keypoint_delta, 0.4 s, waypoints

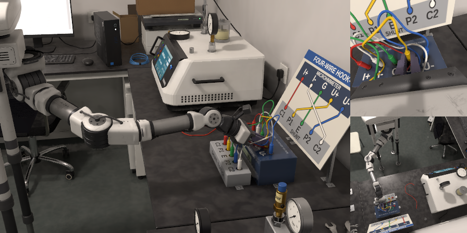R 304 679 1244, 87 48 14, 17 0 -99, 11. Camera 804, 0 42 91, 100 1 0

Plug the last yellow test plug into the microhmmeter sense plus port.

R500493500502499489498499511
